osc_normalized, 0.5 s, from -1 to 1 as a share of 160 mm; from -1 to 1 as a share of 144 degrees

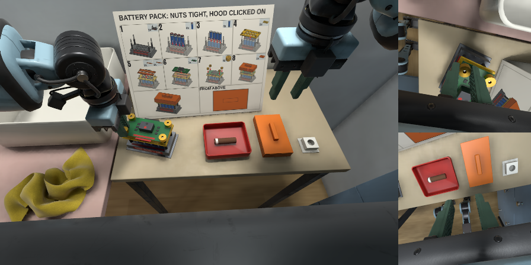R 447 -193 1021, 1 1 -100, 0 -100 -1, 35. L 461 181 893, 1 0 -100, 100 -3 1, 18. Base. Head -3 58. Camera 183 -3 1297, 53 -3 -84, -5 -100 0

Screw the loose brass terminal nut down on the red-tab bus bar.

[0.000, 0.000, 0.000, 0.000, 0.000, 0.000, 0.36, -0.002, 0.000, 0.000, 0.002, 0.002, -0.412, 0.78, 0.000, 0.000, 0.000, 0.000, 0.000]
